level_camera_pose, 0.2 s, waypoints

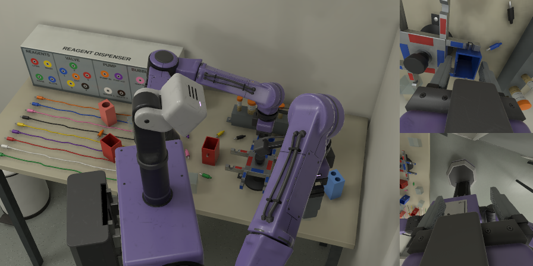R 184 854 648, 0 100 0, 16 0 -99, 94. L 188 1313 1204, 0 100 0, 28 0 96, 57. Base. Camera 1414, -2 72 69, 100 2 0
R546713412500600500516500401094 L547828551500600500528500596057 B500500500

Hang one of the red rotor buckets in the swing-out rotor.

L547816551500600500528500596057
